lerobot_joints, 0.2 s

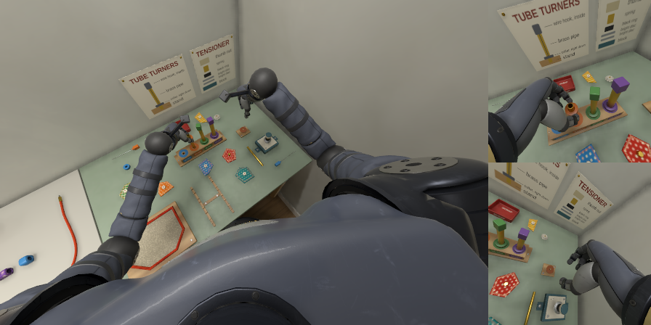R joints 28 25 -27 114 17 -94 33, 540 -175 1013, 0 0 -100, 100 0 0, 20, tips 15 23 124, 15 71 126, 6 43 74, -10 40 66, -22 39 59. L joints 18 15 -33 102 5 -68 63, 562 69 922, 14 -40 -91, -95 -30 -1, 15, tips 16 -25 124, 15 -67 126, 7 -44 68, -10 -41 60, -22 -40 55. Torso joints 809. Base. Camera 108 -21 1499, 41 -14 -90, -33 -94 0
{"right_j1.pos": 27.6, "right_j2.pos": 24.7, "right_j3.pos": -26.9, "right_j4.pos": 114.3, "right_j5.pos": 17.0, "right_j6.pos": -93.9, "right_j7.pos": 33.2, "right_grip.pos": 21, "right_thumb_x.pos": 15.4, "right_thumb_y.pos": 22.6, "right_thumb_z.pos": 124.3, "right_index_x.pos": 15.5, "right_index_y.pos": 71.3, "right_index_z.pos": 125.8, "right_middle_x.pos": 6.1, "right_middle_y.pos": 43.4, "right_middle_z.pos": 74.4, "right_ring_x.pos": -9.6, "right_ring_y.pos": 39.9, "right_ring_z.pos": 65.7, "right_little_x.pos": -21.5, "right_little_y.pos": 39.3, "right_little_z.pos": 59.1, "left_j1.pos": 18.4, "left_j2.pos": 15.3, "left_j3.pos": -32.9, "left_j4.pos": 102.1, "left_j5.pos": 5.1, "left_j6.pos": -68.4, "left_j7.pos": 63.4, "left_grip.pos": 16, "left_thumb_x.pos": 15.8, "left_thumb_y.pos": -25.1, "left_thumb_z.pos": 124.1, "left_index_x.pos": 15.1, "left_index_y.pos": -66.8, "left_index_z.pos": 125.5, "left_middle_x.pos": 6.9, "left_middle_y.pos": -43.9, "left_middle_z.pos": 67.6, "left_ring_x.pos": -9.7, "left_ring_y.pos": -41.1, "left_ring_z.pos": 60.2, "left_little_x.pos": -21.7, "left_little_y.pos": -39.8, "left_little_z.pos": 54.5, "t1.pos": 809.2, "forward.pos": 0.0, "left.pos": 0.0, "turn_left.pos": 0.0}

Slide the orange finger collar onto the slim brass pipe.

{"right_j1.pos": 27.6, "right_j2.pos": 24.7, "right_j3.pos": -26.9, "right_j4.pos": 114.3, "right_j5.pos": 17.0, "right_j6.pos": -93.9, "right_j7.pos": 33.2, "right_grip.pos": 21, "right_thumb_x.pos": 15.6, "right_thumb_y.pos": 22.2, "right_thumb_z.pos": 124.3, "right_index_x.pos": 15.4, "right_index_y.pos": 71.4, "right_index_z.pos": 125.7, "right_middle_x.pos": 6.0, "right_middle_y.pos": 43.7, "right_middle_z.pos": 74.1, "right_ring_x.pos": -9.6, "right_ring_y.pos": 39.8, "right_ring_z.pos": 65.7, "right_little_x.pos": -21.4, "right_little_y.pos": 39.3, "right_little_z.pos": 58.9, "left_j1.pos": 16.5, "left_j2.pos": 14.8, "left_j3.pos": -33.4, "left_j4.pos": 97.7, "left_j5.pos": 3.4, "left_j6.pos": -62.7, "left_j7.pos": 63.7, "left_grip.pos": 0, "left_thumb_x.pos": 15.4, "left_thumb_y.pos": -30.2, "left_thumb_z.pos": 123.2, "left_index_x.pos": 15.7, "left_index_y.pos": -61.5, "left_index_z.pos": 124.5, "left_middle_x.pos": 6.8, "left_middle_y.pos": -43.9, "left_middle_z.pos": 66.9, "left_ring_x.pos": -9.7, "left_ring_y.pos": -41.2, "left_ring_z.pos": 60.3, "left_little_x.pos": -21.5, "left_little_y.pos": -39.8, "left_little_z.pos": 54.6, "t1.pos": 809.2, "forward.pos": 0.0, "left.pos": 0.0, "turn_left.pos": 0.0}
